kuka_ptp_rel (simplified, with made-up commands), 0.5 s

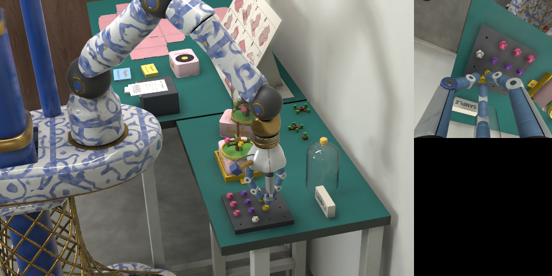R joints 37 39 -5 97 5 45 -129, 433 -320 68, 0 1 -100, 9 100 1, 12, tips 0 -14 146, 12 7 147, -13 7 146. Torso joints 524. Base. Camera 88 -1597 1053, 14 84 -53, 98 -19 -5

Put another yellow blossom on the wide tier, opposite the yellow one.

PTP_REL {A1 -11.65, A2 -11.35, A3 -4.79, A4 10.76, A5 1.68, A6 0.88, A7 26.04}
GRIP(0.0)
